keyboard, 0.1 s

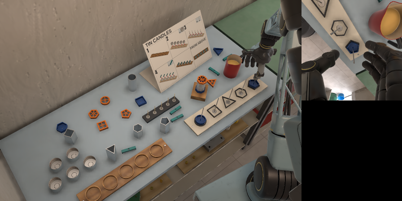R 548 1197 1051, 0 100 2, -1 -2 100, 62, tips 0 -44 176, 30 41 178, 0 41 178, -30 41 178. Base. Camera 1349, 0 81 58, 100 0 0

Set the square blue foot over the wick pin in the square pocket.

> a20 r11 s3 e1
